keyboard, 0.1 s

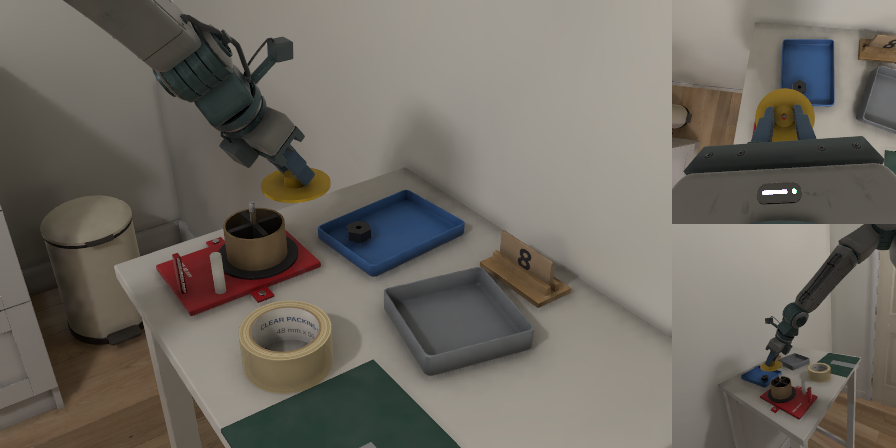R -74 466 890, 42 82 39, 68 0 -73, 28. Base. Camera 1457, -2 53 85, 100 4 0

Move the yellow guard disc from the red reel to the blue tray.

> d23 f6 w6 i1 e1 x10
